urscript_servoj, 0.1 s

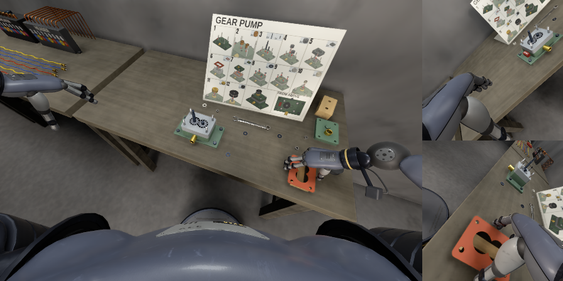R joints 98 100 -126 124 107 -43 -60, 316 -335 880, 0 0 -100, 38 93 0, 96, tips 15 -12 123, 23 105 124, 6 106 126, -10 40 66, -22 39 59. L joints 79 102 -66 121 105 -63 -10, 400 399 1093, 0 0 -100, -87 50 0, 96, tips 15 12 123, 21 -106 124, 4 -106 125, -13 -107 122, -28 -104 102. Torso joints 715. Base. Head 1 58. Camera 119 2 1411, 52 1 -85, 2 -100 0
servoj([1.7047, 1.7498, -2.1921, 2.1644, 1.8607, -0.7571, -1.0515]) # right
rq_move(0) # right
set_thumb([0.015, -0.012, 0.123]) # right
set_index([0.023, 0.105, 0.124]) # right
set_middle([0.006, 0.106, 0.126]) # right
set_ring([-0.010, 0.040, 0.066]) # right
set_little([-0.022, 0.039, 0.059]) # right
servoj([1.3707, 1.7749, -1.1525, 2.1083, 1.8338, -1.1009, -0.1825]) # left
rq_move(0) # left
set_thumb([0.015, 0.012, 0.123]) # left
set_index([0.021, -0.106, 0.124]) # left
set_middle([0.004, -0.106, 0.125]) # left
set_ring([-0.013, -0.107, 0.122]) # left
set_little([-0.028, -0.104, 0.102]) # left
set_torso([0.715])
set_base([0.000, 0.000, 0.0000])
set_head([0.0225, 1.0188])

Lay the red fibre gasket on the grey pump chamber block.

rq_move(16) # right
set_thumb([0.015, -0.004, 0.125]) # right
set_index([0.023, 0.098, 0.125]) # right
set_middle([0.006, 0.102, 0.126]) # right
set_little([-0.022, 0.040, 0.059]) # right
set_base([0.000, 0.000, -0.0004])
